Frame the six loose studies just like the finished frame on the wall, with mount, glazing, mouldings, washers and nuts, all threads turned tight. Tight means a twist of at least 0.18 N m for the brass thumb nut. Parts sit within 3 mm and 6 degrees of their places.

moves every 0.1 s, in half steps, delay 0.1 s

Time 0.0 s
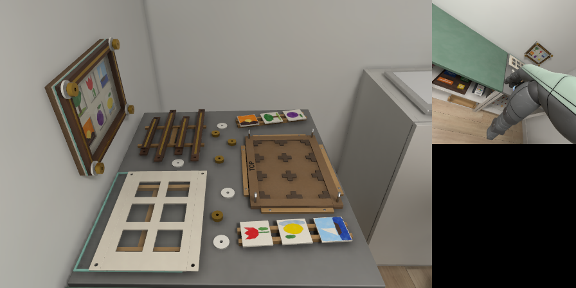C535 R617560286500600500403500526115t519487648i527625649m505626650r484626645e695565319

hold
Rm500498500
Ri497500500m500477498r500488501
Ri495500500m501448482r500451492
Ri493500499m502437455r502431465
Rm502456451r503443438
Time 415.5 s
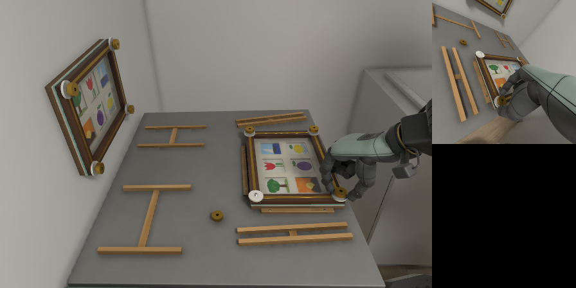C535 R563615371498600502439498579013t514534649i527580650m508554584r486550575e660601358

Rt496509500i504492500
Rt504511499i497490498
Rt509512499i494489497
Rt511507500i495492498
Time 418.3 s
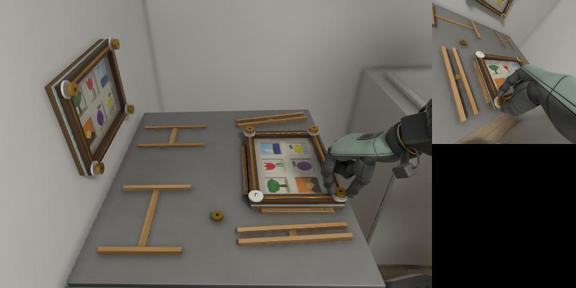C535 R563615371498600502439498579002t509542649i531571650m508554584r486550575e660601358

Rt512509497i494492497
Rt511510497i494491497
Rt510511497i495490497
Rt509512497
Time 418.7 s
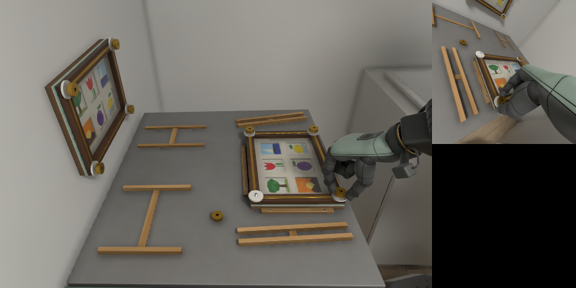C535 R563615371498600502439498579007t515538649i525575650m508554584r486550575e660601358

Rt503499499i498502499
Rt502496499i500505499
Rt499496500i501504500
R500500500t493498500i506502500
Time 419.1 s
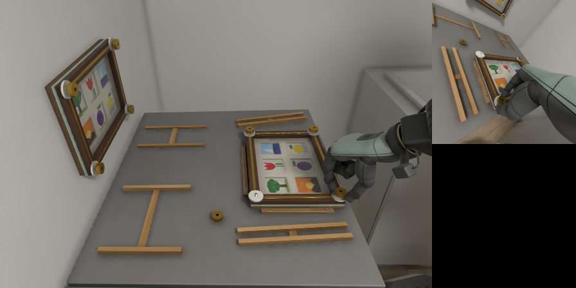C535 R563615371498600502439498579012t520535649i521579649m508554584r486550575e660601358

Rt487503500i512497500
Rt485507500i514493500
Rt490509500i510492500
Rt498509499i503492499
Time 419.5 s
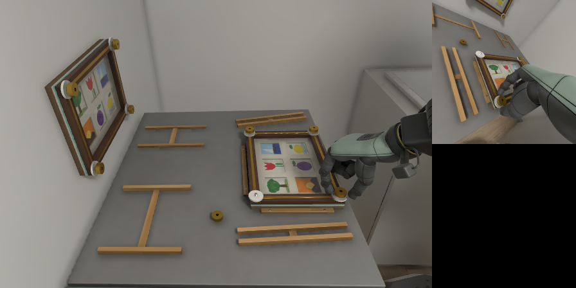C535 R563615371498600502439498579007t505538649i535575650m508554584r486550575e660601358

Rt506511499i497490498
Rt509511498i494489497
Rt510507500i495492498
Ri495493498
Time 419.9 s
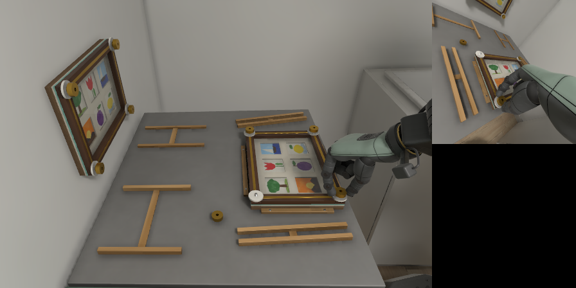C535 R563615371498600502439498579000t506545649i535569650m508554584r486550575e660601358

Rt511506499i495493497
Rt511507498i494494497
Rt512507498i493493497
Rt513508497i494492496
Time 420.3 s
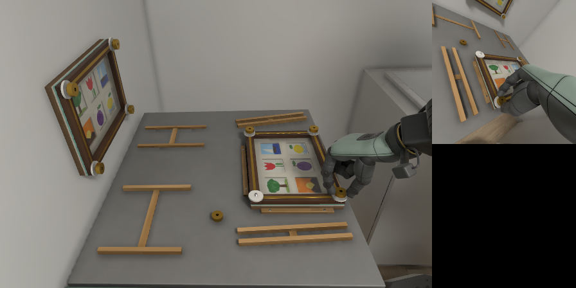C535 R563615371498600502439498579003t508541649i531572650m508554584r486550575e660601358

Rt513510497i494491497
Rt512511497i495490497
Rt511512497
Rt504500499i498500499
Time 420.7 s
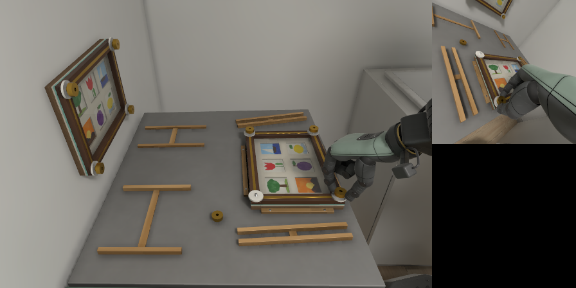C535 R563615371498600502439498579008t516537649i523576650m508554584r486550575e660601358

Rt501497499i500503499
Rt500496499i500504499
R498500499t496498500i504503500
Rt489501500i509499500
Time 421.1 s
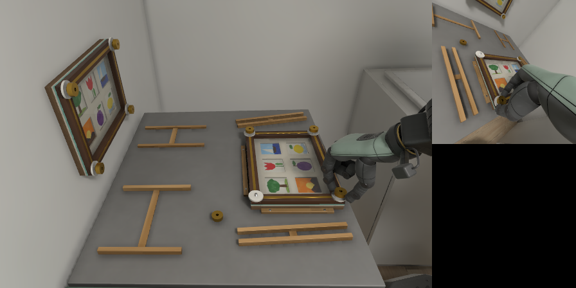C535 R563615371498600502439498579013t520535648i521579649m508554584r486550575e660601358

Rt485506500i514495500
Rt486508500i512492500
Rt494509500i506492500
Rt503510500i498491499
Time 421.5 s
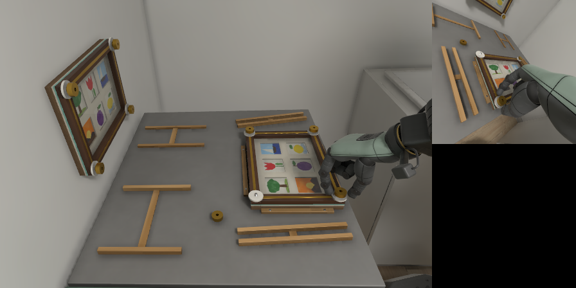C535 R563615371498600502439498579005t503540649i537574650m508554584r486550575e660601358

Rt509511499i494489498
Rt511507499i495492498
hold
Rt510506499i496494497
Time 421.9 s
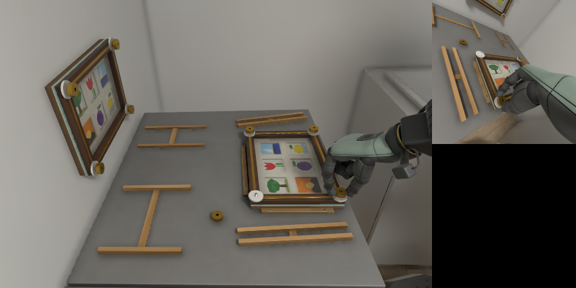C535 R563615371498600502439498579000t505544649i534569650m508554584r486550575e660601358

Rt511507498i495494497
Rt511507498i494494497
Rt512508498i494493497
Rt512509497i494492497
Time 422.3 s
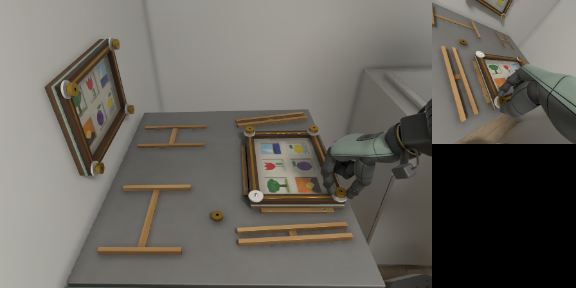C535 R563615371498600502439498579004t510540649i529573650m508554584r486550575e660601358

Rt512510497i495491497
Ri496490497
Rt505500500i497501500
Rt503498499i498503499
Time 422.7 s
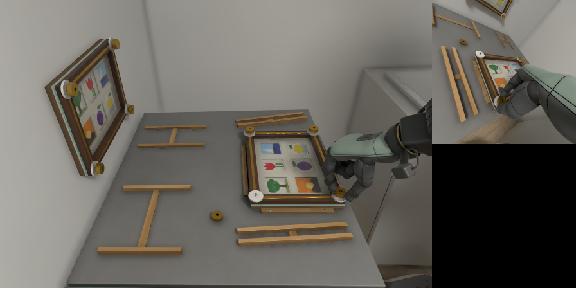C535 R563615371498600502439498579008t518537649i522575650m508554584r486550575e660601358

Rt502496499i499505499
Rt499497500i502504500
Rt492499500i507501500
Rt486504500i513496500
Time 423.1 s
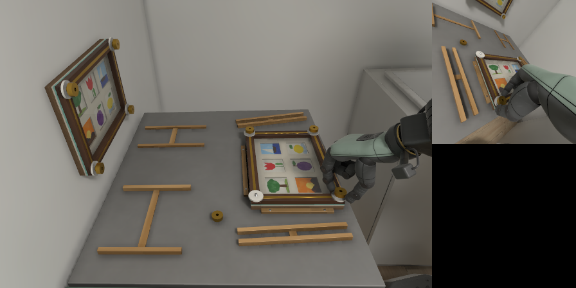C535 R563615371498600502439498579014t520534649i521580650m508554584r486550575e660601358

Rt485508500i514493500
Rt491509500i509492500
Rt500509499i501492499
Rt507511499i495489498
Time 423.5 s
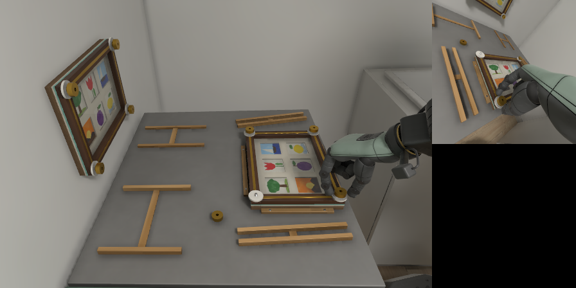C535 R563615371498600502439498579005t503540649i537573650m508554584r486550575e660601358

Rt509511499i494489497
R500500500t510507500i496493498
Ri496494498
Rt511506498i495494497
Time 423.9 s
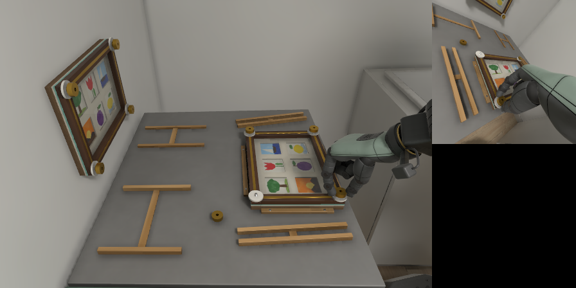C535 R563615371498600502439498579000t506544649i534569650m508554584r486550575e660601358

Rt511506498i494494497
Rt513507498i494493497
Rt513508497i494492497
Rt512510497i494492497
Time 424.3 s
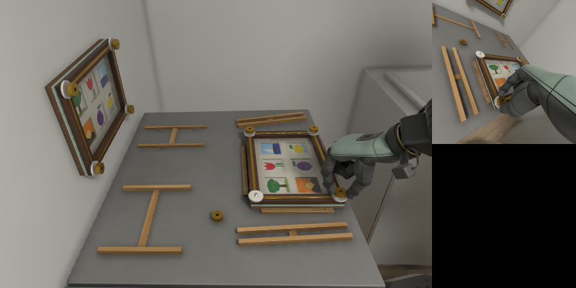C535 R563615371498600502439498579005t511540649i529573650m508554584r486550575e660601358

Rt511511497i495490497
Rt510512497i497490497
Rt505500499i498501499
Rt503497499i499504499
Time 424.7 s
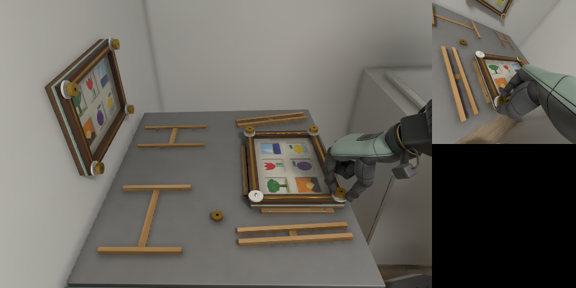C535 R563615371498600502439498579009t518537649i521576650m508554584r486550575e660601358

Rt501497499i501504499
Rt495498500i505502500
Rt489502500i511498500
Rt485506500i514494500
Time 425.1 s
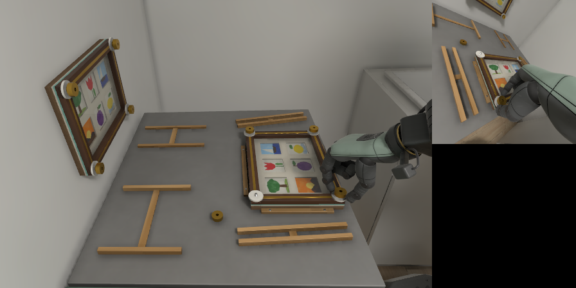C535 R563615371498600502439498579014t516534649i525580650m508554584r486550575e660601358

Rt488508500i512492500
Rt496509500i504492500
Rt504510500i497490499
Rt509512499i494489497
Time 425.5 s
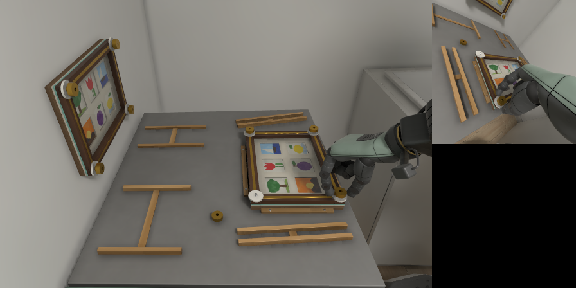C535 R563615371498600502439498579002t503542649i538572650m508554584r486550575e660601358

Rt511508500i495492498
Rt510507499i495493498
Rt510507498i495493497
Rt511507498i494493497
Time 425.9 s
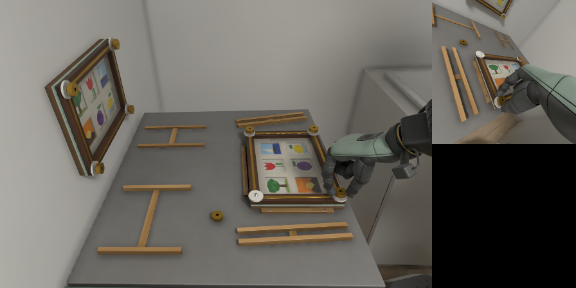C535 R563615371498600502439498579000t506543649i534570650m508554584r486550575e660601358

Rt512508498i494493497
Rt513508497i494493496
Rt514510497i494492496
Rt513511497i495490497
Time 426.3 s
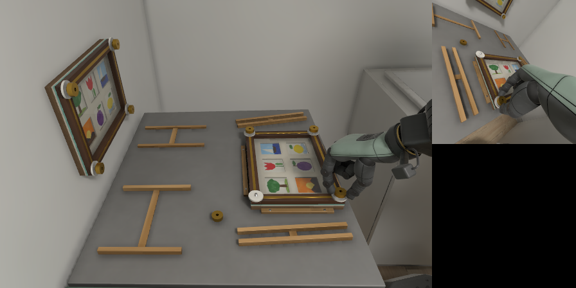C535 R563615371498600502439498579006t511539649i528575650m508554584r486550575e660601358

Rt511512497i496489497
Rt505500500i497500500
Rt503497499i498503499
Rt502496499i499504499
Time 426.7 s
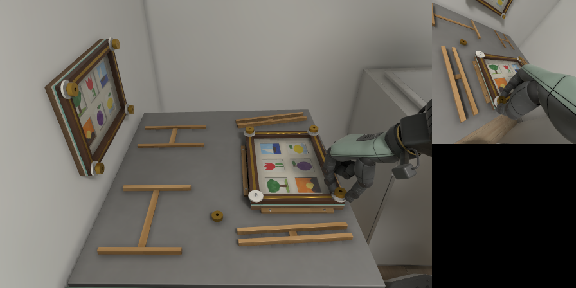C535 R563615371498600502439498579009t518537649i521576650m508554584r486550575e661601358

R500500500t499498500i503503500
Rt492500500i509500500
Rt486505500i514496500
Rt486508500i513493500
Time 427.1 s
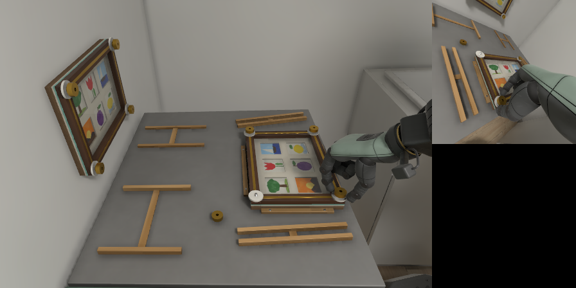C535 R563615371498600502439498579014t516534649i525580650m508554584r486550575e660601358

Rt492509500i507492500
Rt501510500i499491499
Rt508511499i495489498
Rt509511498i494489497
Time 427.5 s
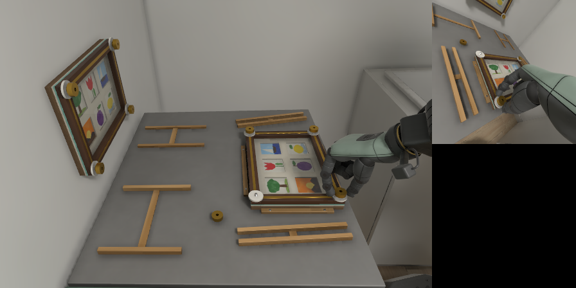C535 R563615371498600502439498579000t504543649i537570650m508554584r486550575e660601358

Rt510507499i495493498
Rt510506499
Rt512506499i495494497
Rt513507498i494494496
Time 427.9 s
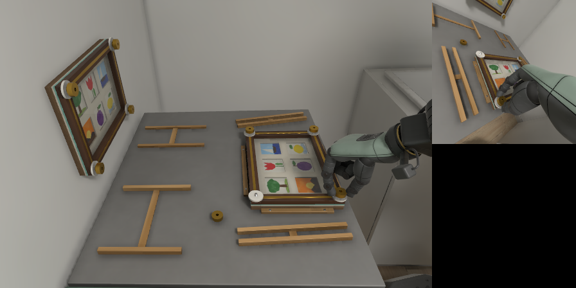C535 R563615371498600502439498579000t505544649i533569650m508554584r486550575e660601358

Rt514507498i494494497
Rt514508498i494493497
Rt514509497i494492497
Rt514510497i495491497
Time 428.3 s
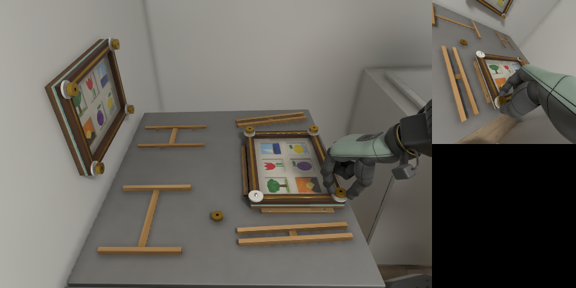C535 R563615371498600502439498579005t511540648i526574650m508554584r486550575e661601358

hold
Rt509508498i499493498
Rt507501499i499501499
Rt507496500i499506500
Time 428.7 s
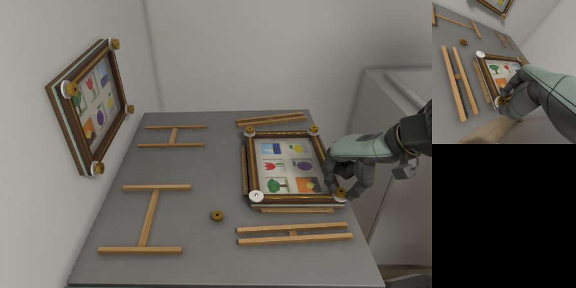C535 R563615371498600502438498579008t513538648i522575650m508554584r486550575e661601358

hold
hold
hold
Rt500499500
Rt499500500
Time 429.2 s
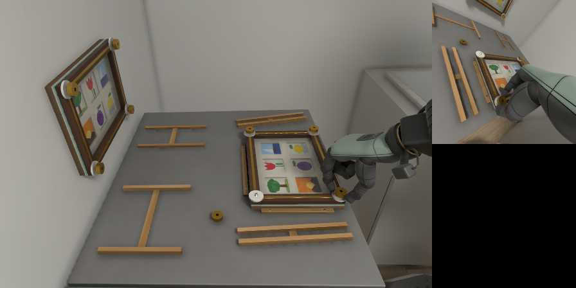C535 R563615371498600502439498579014t520534648i521580650m508554584r486550575e660601358

Rt499499500i499500500m500500502r500499502
Rm500498505r500498505
hold
R500496500t500497500i499501500m500499503
R498486499
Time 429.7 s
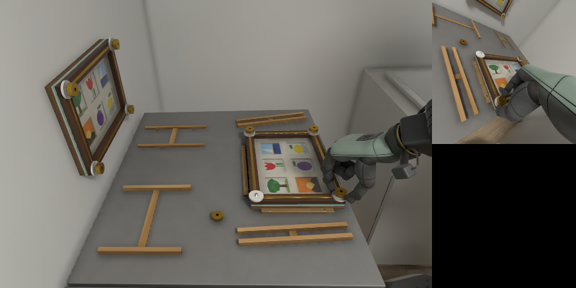C535 R563615371498600502439498579014t519533648i520581650m508552589r486548579e660601358

R487476498
R462466496
R436468495
R412480491
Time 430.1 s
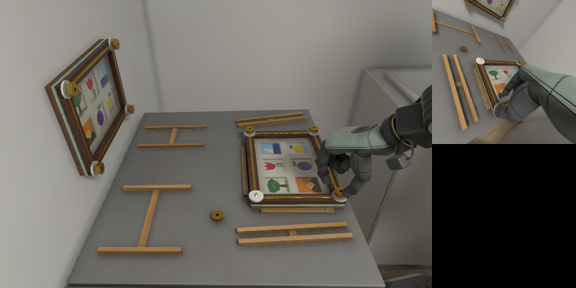C535 R559610371498600502439498579017t519530648i520582650m508552589r486548580e654601357

R399490490
R394494489502500501500
R392498488
R392500488
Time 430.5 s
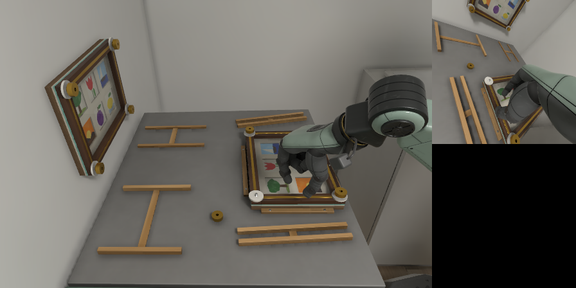C535 R535607369499600502439498579017t519530648i520582650m508552589r486548580e633597355

R394500489
R393502491
R396508490
R403522490
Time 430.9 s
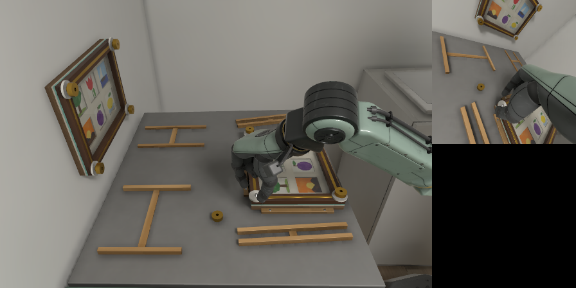C535 R514607367499600502439498579017t519530648i520582650m508552589r486548580e613589353

R421532492
R446532495
R469524496
hold
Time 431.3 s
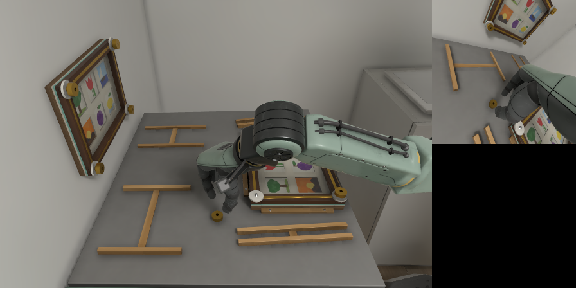C535 R496613365499600503439498579017t519530648i520582650m508552589r486548580e601581351

hold
hold
hold
R500512500
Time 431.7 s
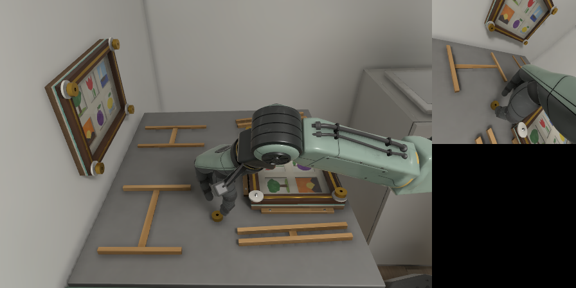C535 R495614365498600502439497579017t519530648i520582650m508552589r486548580e600581351

R500524500
R502534501
R502538501
R500528500
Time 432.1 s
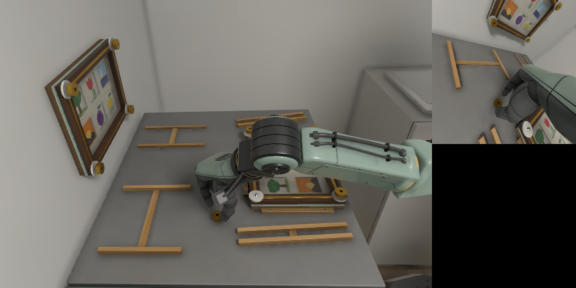C535 R495620365498600502439497579017t519530648i520582650m508552589r486548580e601582351

R500516500
R500506500
hold
hold
Rt500503500i500497500
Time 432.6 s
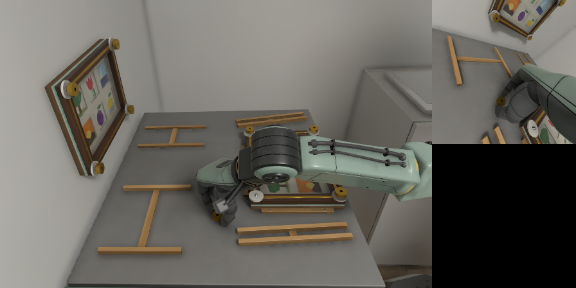C535 R495623365498600502439497579017t519530648i520582650m508552589r486548580e602582352

Rt500504500i500496500
Ri500496500
Rt500504500i500495500
Ri501495500
Rt500503500i501495500
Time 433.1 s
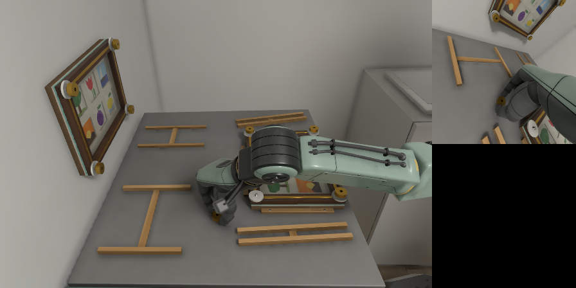C535 R495623365498600502439497579012t519534648i521577650m508552589r486548580e602582352

Rt500501499i500498499
Rt501506498i501495498m500500498r500500498
Rt501510497i501492497m500500496r500500496
Rt501510498i501492498
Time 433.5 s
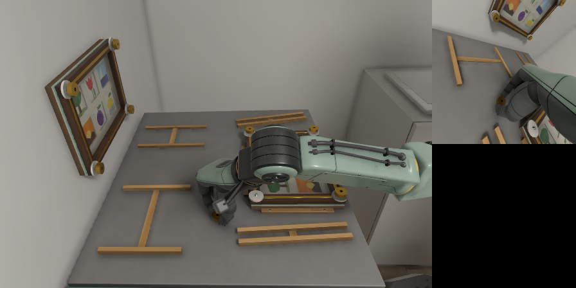C535 R495623365498600502439497579010t519534648i521575650m508552589r486548580e602582352

Rm500500496r500500496
Rm500500496r500500497
Ri501491497m500500496r500500497
Rm500500496r500501497
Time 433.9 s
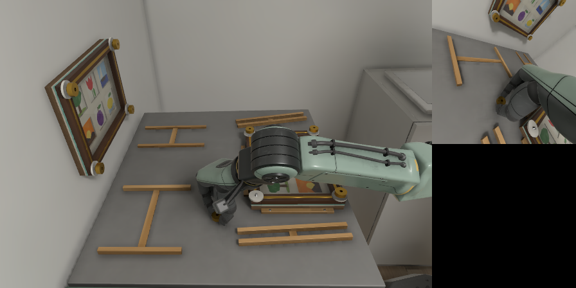C535 R495623365498600502439497579009t519536648i521575650m508552583r486548574e602582352

hold
R500498500i501492498m500500496r500501497
R500492500
R502478501m500501497r500501497
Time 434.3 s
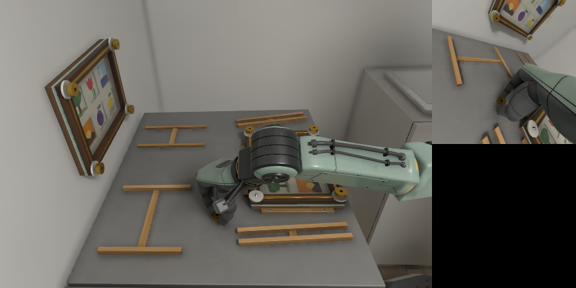C535 R495623365498600502439497579009t519535648i521574649m508552579r486550571e602582352

R506462502
R520450506
R540444515t502509498m500501499r500501499
R563454525
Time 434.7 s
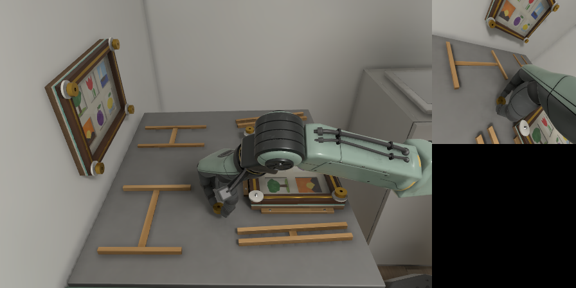C535 R497616366498600502439497579009t519536648i521574650m508553576r486550568e603583352

R580476532
R578496531
R559508523
R533510515
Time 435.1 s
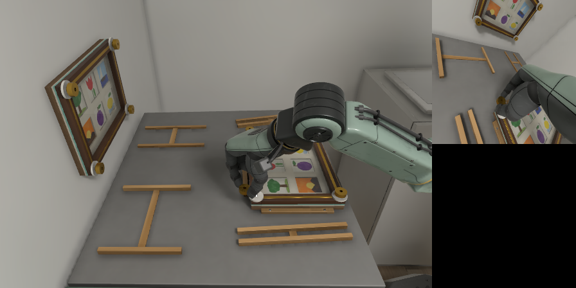C535 R512609372497600502439497579010t520536648i521574650m508554575r486551567e614589354

R514506507
hold
hold
R500500500501500498500
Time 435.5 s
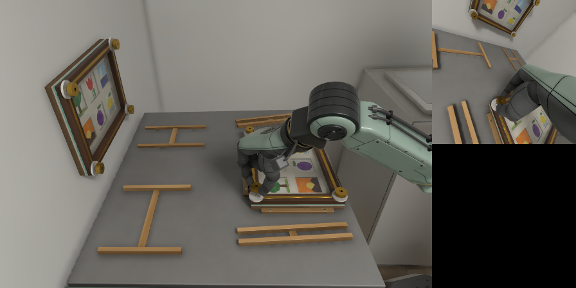C535 R517611374498600502439497579010t520536648i521574650m508554575r486551567e618591355

R500502500
R500506500
R500512500
R500514500
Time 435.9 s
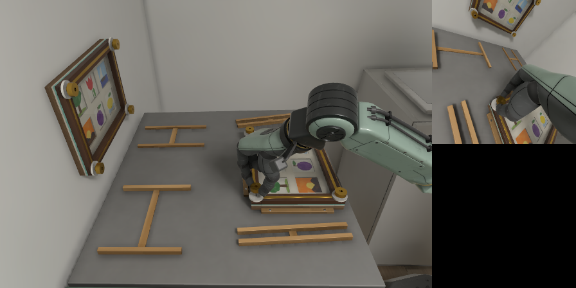C535 R517611374499600503439497579010t520536648i521574650m508554575r486551567e618591355

R500512500
R500508500
R500504500
hold
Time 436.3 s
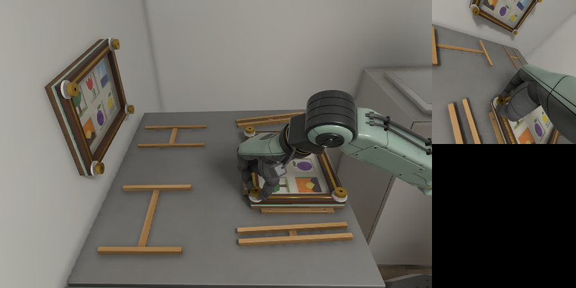C535 R517614374499600503439497579010t519536648i521574650m508554575r486551567e619592355

hold
Rt501505499i501495499m500500501r500500501
Rt500496500i500504500m500500503r500499502
Rt498495500i502505500r500499503
Rt492498500i507502500m500500503r500499503
Rt487503500i513497500m500500503r500500503
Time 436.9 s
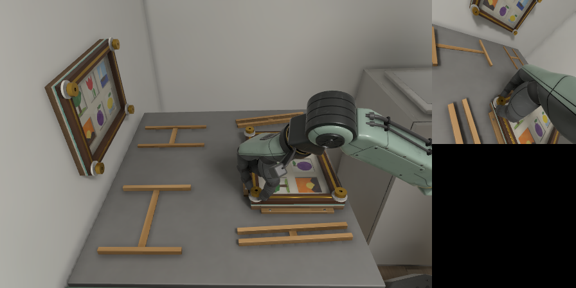C535 R517614373499600503439497579014t519533648i522577650m508554578r486551569e619592355

Rt485508500i514493500r500500502
Rt490509500i509492500m500500502
Rt499509500i502492499r500500501
Rt506510499i495490497
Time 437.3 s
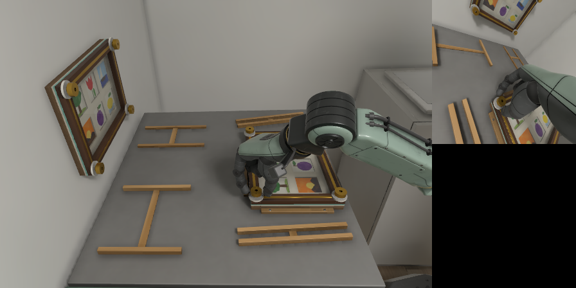C535 R517614373499600503439497579006t502538648i538572650m508554581r486550572e619592355

Rt509511499i493489497m500500501r500500501
Rt510506500i495493498
Ri496493498
Rt511506499i496494497m500500501r500500501
